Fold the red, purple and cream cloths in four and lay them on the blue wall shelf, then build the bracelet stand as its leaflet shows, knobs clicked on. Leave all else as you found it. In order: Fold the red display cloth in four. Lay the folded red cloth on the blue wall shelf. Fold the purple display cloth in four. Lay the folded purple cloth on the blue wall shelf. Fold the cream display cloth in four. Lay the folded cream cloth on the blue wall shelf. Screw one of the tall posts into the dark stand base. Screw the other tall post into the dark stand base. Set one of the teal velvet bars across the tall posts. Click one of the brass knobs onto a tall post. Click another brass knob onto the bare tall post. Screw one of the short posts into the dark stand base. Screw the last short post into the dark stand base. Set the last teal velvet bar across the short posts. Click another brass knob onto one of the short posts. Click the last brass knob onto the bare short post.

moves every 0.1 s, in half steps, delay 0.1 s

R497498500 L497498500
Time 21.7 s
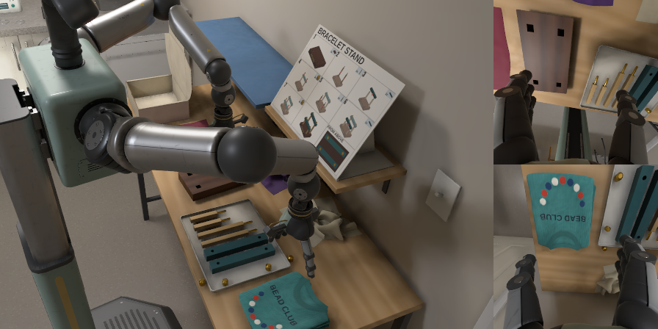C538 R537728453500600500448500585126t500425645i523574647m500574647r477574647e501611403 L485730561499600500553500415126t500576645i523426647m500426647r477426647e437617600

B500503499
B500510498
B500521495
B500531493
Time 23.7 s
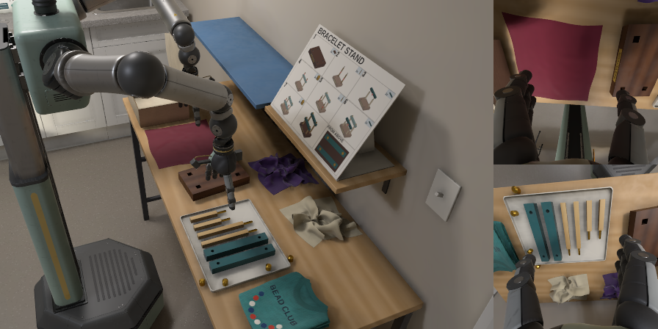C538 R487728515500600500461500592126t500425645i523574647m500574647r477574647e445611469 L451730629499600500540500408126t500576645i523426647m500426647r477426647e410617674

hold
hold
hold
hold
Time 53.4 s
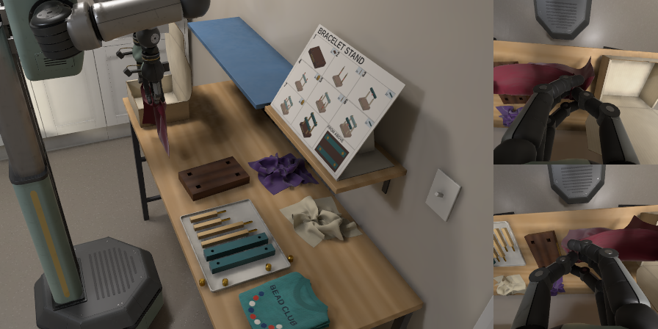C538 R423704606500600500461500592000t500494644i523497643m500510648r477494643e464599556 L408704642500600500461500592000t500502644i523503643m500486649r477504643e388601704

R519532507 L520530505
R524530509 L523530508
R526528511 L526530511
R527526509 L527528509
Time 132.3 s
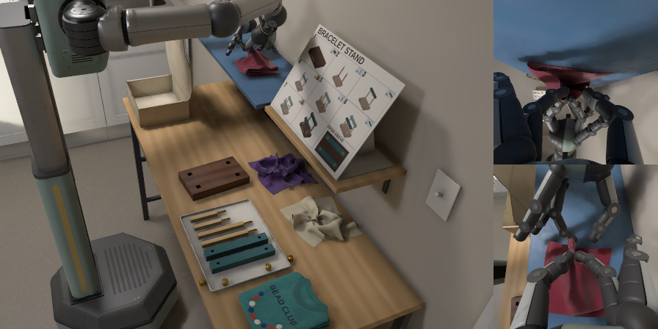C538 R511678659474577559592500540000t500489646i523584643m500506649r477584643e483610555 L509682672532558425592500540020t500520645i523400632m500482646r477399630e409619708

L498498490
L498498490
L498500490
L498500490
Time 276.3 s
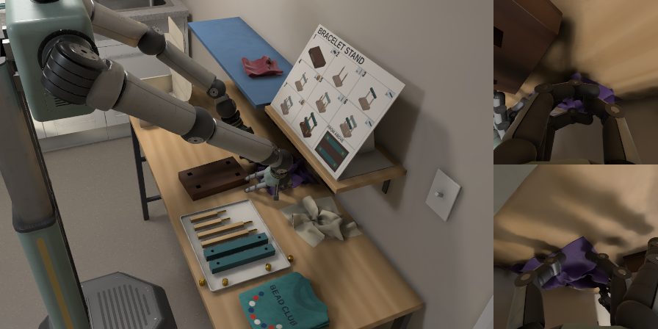C538 R531774569499588548400498500029t500475645i523602629m500522647r477603629e468666508 L514767607549585480539499592001t500509644i523518615m500490646r477518615e418659629

R491496495e520482491
Re513490493
Re501500499
Re496504502
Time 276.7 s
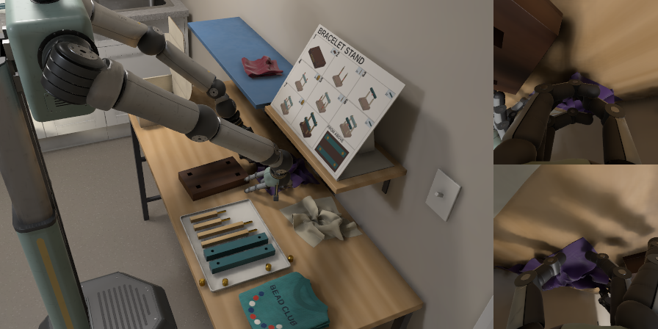C538 R531774569499587548400498500029t500475645i523602629m500522647r477603629e472663506 L514767607549585480539499592001t500509644i523518615m500490646r477518615e418659629

Rm500501500e494504503
Re494504503
R493494496t500500501e496504502
Re496504502
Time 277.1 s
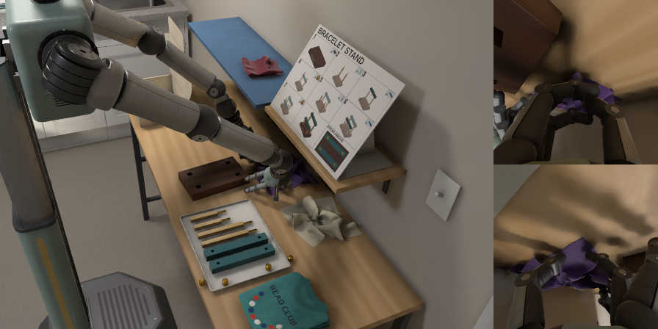C538 R531774569499588548400498500029t500475645i523602629m500523647r477603629e472663506 L514767607549585480539499592001t500509644i523518615m500490646r477518615e418659629

hold
Rt500502500m500498500
Rt500505500m500495500
Rt500506500
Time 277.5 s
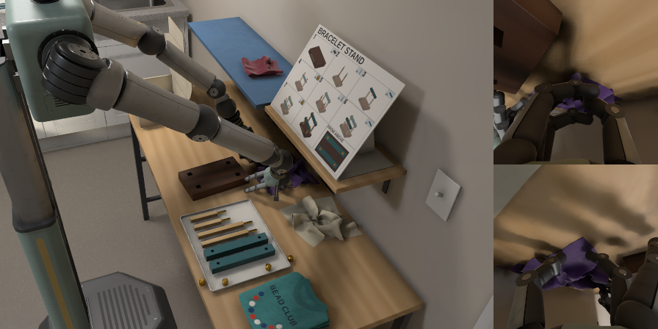C538 R531774569499588548400498500028t500476645i523602629m500522647r477603629e472663506 L514767607549585480539499592001t500509644i523518615m500490646r477518615e418659629

Rt500506500m500495500
Rt500506500m500495500
Rt500506500m500495500
Rt500506500m500495500
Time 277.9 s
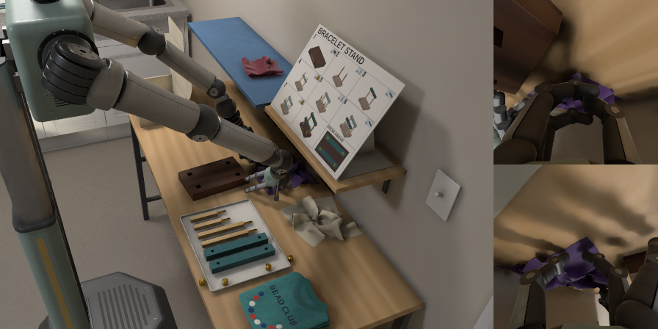C538 R531773569499588548400499500017t500482645i523602629m500516647r477603629e472663506 L514767607549585480539499592001t500509644i523518615m500490646r477518615e418659629

Rt500506500m500495500
Rt500506499m500495500
Rt500506499m500495500
Rt500506500m500495500
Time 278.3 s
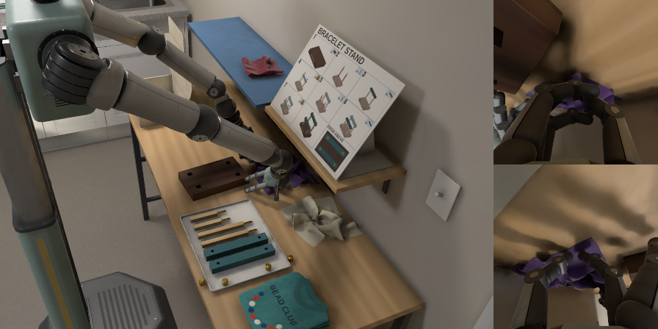C538 R531773569499588548400499500005t500487645i523602629m500511647r477603629e472663506 L514767607549585480539499592001t500509644i523518615m500490646r477518615e418659629

Rt500505500m500495500
Rt500505500m500494500
Rt500506500m500494500e486514506
Rt500506499m500493499
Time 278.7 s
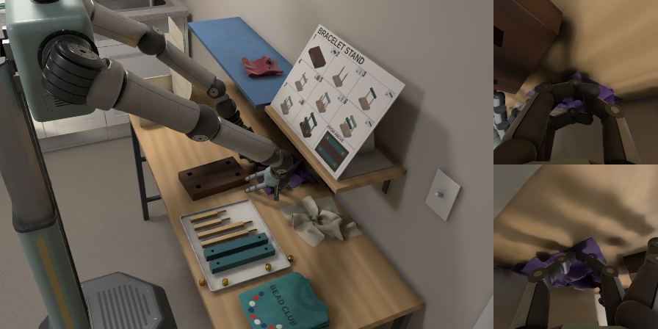C538 R531773569499588548400498500000t500492646i523602629m500506648r477603629e472663506 L514767607549585480539499592001t500509644i523518615m500490646r477518615e418659629

Rt500503499m500495498
R489498498t500508496i500498502m500487494r500498502e489512506
Rt500513494i500495504m500480490r500495504
Rt500516492i500494505m500477487r500494505
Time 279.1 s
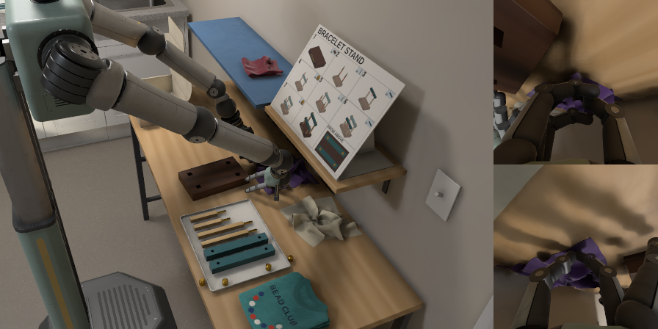C538 R531773569499588548400499500000t500493646i523602630m500505648r477602630e469665507 L514767607549585480539499592001t500509644i523518615m500490646r477518615e418659629

Ri500494505r500494505
Ri500494505r500494505
Ri500493505r500493505
Ri500493504r500493504
